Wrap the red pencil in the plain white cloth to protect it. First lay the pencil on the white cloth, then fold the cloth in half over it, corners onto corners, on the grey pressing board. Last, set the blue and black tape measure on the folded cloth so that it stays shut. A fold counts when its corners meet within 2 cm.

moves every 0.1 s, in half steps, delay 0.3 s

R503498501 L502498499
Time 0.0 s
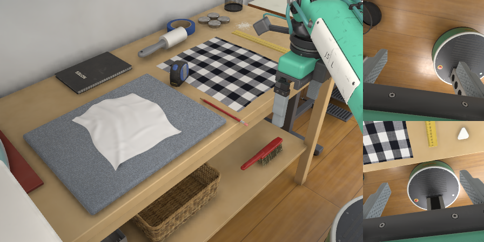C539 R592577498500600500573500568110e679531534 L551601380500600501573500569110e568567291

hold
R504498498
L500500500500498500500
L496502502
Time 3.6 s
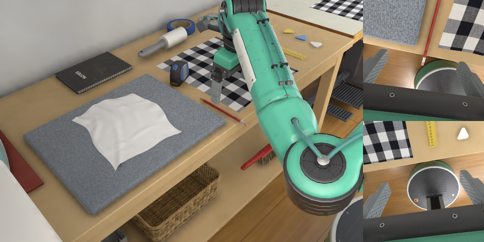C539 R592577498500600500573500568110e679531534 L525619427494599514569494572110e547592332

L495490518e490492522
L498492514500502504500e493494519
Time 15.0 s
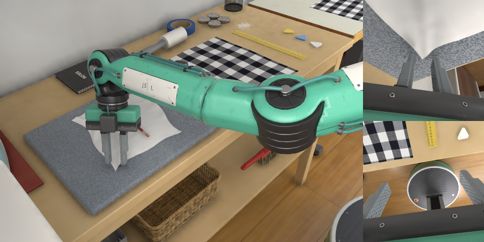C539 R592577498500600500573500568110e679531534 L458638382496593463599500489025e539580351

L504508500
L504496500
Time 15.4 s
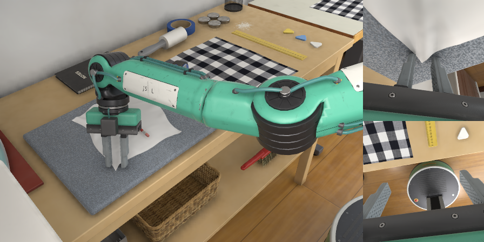C539 R592577498500600500573500568110e679531534 L458639382496593463599500489026e539581351

hold
hold
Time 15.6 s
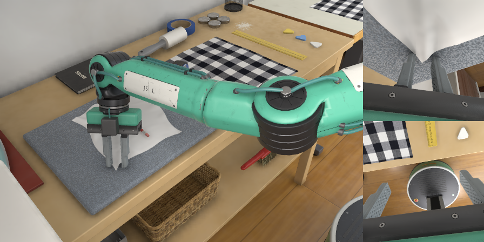C539 R592578498500600500573500568110e679531534 L458639382496593463599500489025e539581351

hold
L502498499500500500475
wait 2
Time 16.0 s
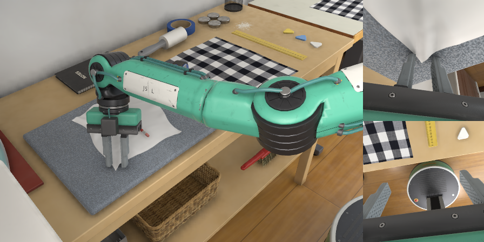C539 R592577498500600500573500568110e679531534 L458639382496593463599500489025e539581351

hold
hold
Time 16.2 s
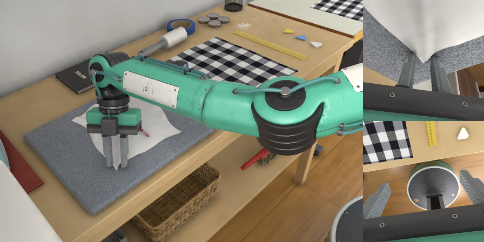C539 R592577498500600500573500568110e679531534 L458639382496593463599500489003e539581351

hold
L504484514499496503500
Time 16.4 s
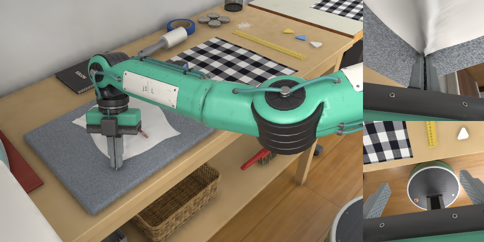C539 R592577498500600500573500568110e679531534 L458639382496593463599500489002e539581351

L505472531499494507500
L505464548497490512500
L506464561496484515500
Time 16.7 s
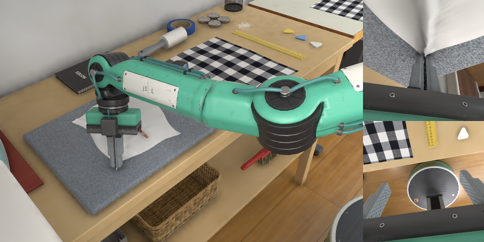C539 R592577498500600500573500568110e679531534 L458639382496593463599500489002e539581352

L507468567495480518500
L512474569495480518500
